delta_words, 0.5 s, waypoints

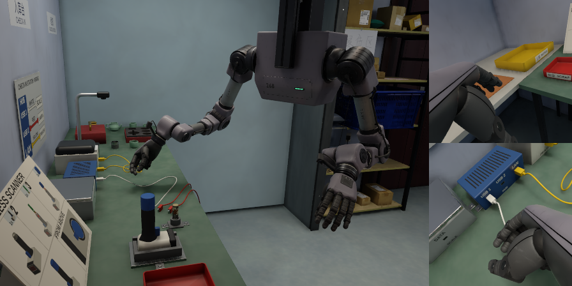R -293 473 1255, -14 60 -78, -72 48 50, 21, tips 15 29 124, 22 65 126, 5 65 125, -11 40 66, -27 37 59. L 301 429 821, -43 88 -19, 21 30 93, 96, tips 15 12 123, 26 -105 124, 5 -106 125, -16 -106 122, -40 -102 103. Base. Camera 569, 1 27 96, 100 -3 0

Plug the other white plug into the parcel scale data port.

R right 53 down 23 near 46 tipaway 15 ccw 17 tipleft 25 close 1t500500500i500500500m500500500r500500499l500500500 L right 0 tipaway 0t500500500
